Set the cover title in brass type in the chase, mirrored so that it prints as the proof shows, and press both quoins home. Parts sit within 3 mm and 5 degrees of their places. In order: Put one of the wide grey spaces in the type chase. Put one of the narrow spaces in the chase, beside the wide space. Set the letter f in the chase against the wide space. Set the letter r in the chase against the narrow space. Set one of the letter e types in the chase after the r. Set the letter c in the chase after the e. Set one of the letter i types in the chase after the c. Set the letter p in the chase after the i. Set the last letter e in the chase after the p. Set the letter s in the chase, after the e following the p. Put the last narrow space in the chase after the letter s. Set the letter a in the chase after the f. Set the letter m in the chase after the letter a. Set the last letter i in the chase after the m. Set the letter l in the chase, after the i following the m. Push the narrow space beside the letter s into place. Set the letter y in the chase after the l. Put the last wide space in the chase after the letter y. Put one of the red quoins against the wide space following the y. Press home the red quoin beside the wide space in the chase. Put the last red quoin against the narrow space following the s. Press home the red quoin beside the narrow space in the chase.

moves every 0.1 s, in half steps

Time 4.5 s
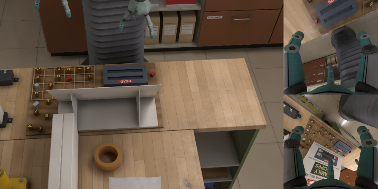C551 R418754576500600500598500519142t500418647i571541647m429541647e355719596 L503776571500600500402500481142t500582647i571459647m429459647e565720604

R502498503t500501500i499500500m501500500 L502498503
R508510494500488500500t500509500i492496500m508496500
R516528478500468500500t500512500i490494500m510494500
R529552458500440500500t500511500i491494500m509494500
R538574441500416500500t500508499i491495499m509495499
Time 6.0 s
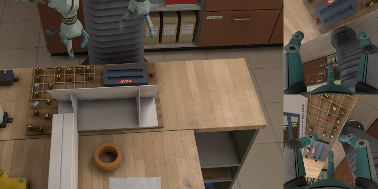C551 R434788548500600500508500600060t500455647i530517647m470517647e371731580 L503776571500600500402500481142t500582647i571459647m429459647e565720604

Rt500512500i489494500m511494500
Rt500512500i495497500m505497500
Rt500512500i495497500m505497500
Rt500512500
R501494504t500505498i490494496m510494496
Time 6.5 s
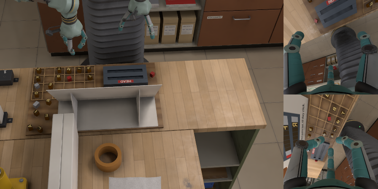C551 R434788548500600500509500600033t500474647i520512647m480512647e371731580 L503776571500600500402500481142t500582647i571459647m429459647e565720604

R502494506t500504500i499499500m501499500
Rt500502500
hold
hold
hold
B503500500
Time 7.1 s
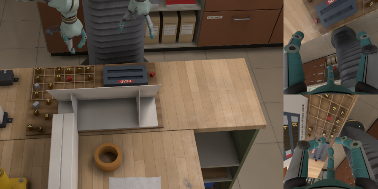C551 R434787549500600500509500600030t500477646i520511647m480511647e371731580 L503776571500600500402500481142t500582647i571459647m429459647e565720604

B511499500
B523498500
B534496500
B541496499
B543495499
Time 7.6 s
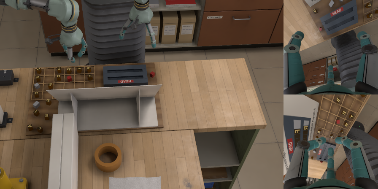C551 R435788536500600500509500600030t500477646i520511647m480511647e373731567 L504776558500600500402500481142t500582647i571459647m429459647e566720591

B540496500
B533497500
B523498500
R501490514 B511499500
hold
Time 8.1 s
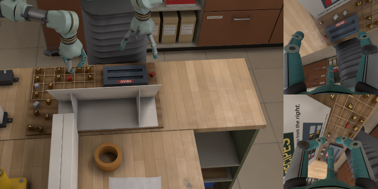C551 R437788521500600500509500600030t500477646i520511647m480511647e373731553 L506776543500600500402500481142t500582647i571459647m429459647e568720576

hold
hold
hold
hold
hold
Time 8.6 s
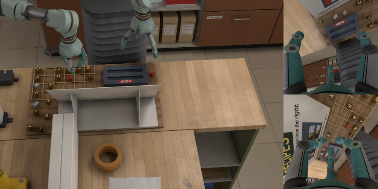C551 R437788521500600500509500600030t500477646i520511647m480511647e373731553 L506776543500600500402500481142t500582647i571459647m429459647e568720576

hold
hold
R523508507 L523508510
R547524509500498500500 L548522514
R580544510500496500500 L579540518
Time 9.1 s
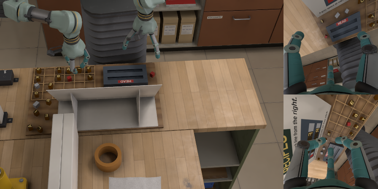C551 R440790522500600500508500600030t500477646i520511647m480511647e376732551 L510779544500600500402500481142t500582647i571459647m429459647e570721577

R600554512500496500500 L602550523
R614562514500494500500 L613556527
R616564517 L617558529
R616564517500494500500 L617558532
R616564517499494498500 L616558530
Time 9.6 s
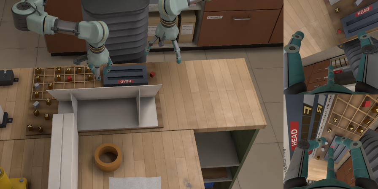C551 R462802524500600500505500600030t500477646i520511647m480511647e394740543 L531789549500600500402500481142t500582647i571459647m429459647e589729589

R615566516499494498500 L615558529
R615566516499494498500 L609556528
R614566514 L594546524
R606564515499496498500 L573536520
R582558513499496498500 L542520513
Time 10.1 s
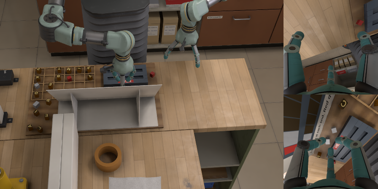C551 R488818527500600500501500600030t500477646i520511647m480511647e417750539 L554802554500600500402500481142t500582647i571459647m429459647e602736604

R554550509 L518508507
R524532505
R507516502
hold
hold
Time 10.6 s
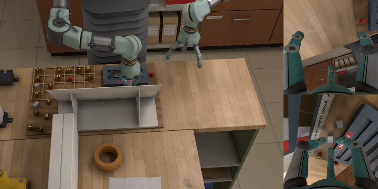C551 R493823528500600500500500600030t500477646i520511647m480511647e424755539 L555802554500600500402500481142t500582647i571459647m429459647e603737606

hold
hold
hold
R496498501 L496496501
R493498500 L494494502
hold
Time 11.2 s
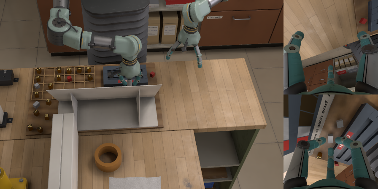C551 R493823528500600500500500600030t500477646i520511647m480511647e424755539 L555802554500600500402500481142t500582647i571459647m429459647e603737606

hold
hold
hold
R498510501
R498522501
R498530501
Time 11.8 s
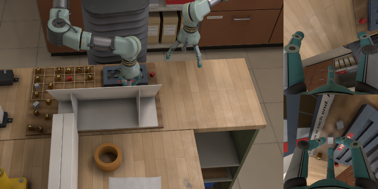C551 R493824527500600500500500600030t500477646i520511647m480511647e424756539 L555802554500600500402500481142t500582647i571459647m429459647e603736605

R500530503
R500520503
hold
hold
hold
Rt500504501i496498500m504498500
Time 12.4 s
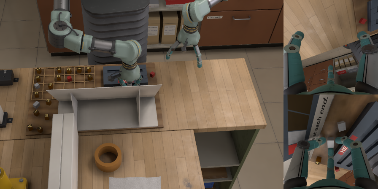C551 R493829528500600500500500600030t500477646i520511647m480511647e424759539 L555802554500600500402500481142t500582647i571459647m429459647e603736605

Rt500504501i495497500m505497500
Rt500505500i495497500m505497500
Rt500506499i495497499m505497499
Rt500506499i495497499m505497499
Rt500501499i498499499m501499499
